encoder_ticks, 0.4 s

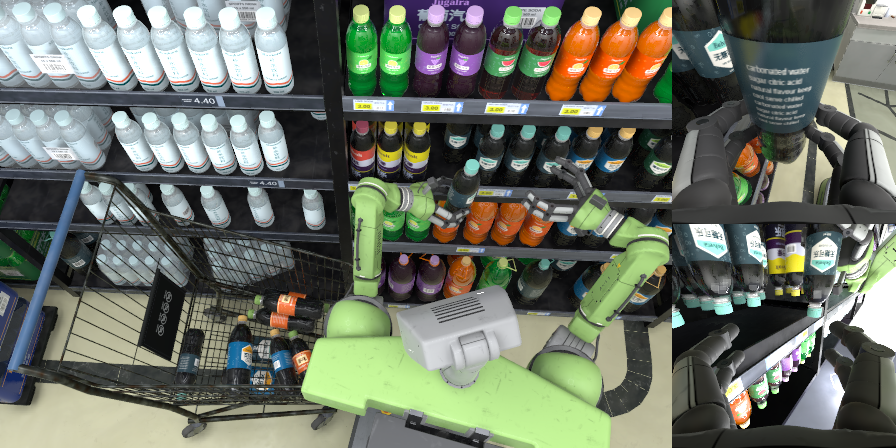R joints 23 -2 77 69 122 -108 -90, 534 -119 1283, 44 90 -1, -90 44 2, 101, tips 18 -58 147, 18 59 147, -18 58 147, -18 -59 147. L joints 10 -9 69 81 108 -125 96, 528 53 1122, 37 -83 -42, -91 -41 0, 52, tips 18 32 146, 18 -36 146, -18 -38 146, -18 34 146. Torso joints 646. Base. Camera -251 86 2432, 43 17 -88, 27 -96 -5
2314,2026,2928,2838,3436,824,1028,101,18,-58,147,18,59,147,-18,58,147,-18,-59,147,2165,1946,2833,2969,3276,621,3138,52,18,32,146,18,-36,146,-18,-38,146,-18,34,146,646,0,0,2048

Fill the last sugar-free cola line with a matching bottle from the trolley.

2314,2026,2929,2839,3437,823,1029,101,18,-59,147,18,59,147,-18,59,147,-18,-59,147,2011,2067,2838,2887,3142,679,3184,37,18,-1,132,18,15,123,-18,14,123,-18,-15,123,646,0,0,2048
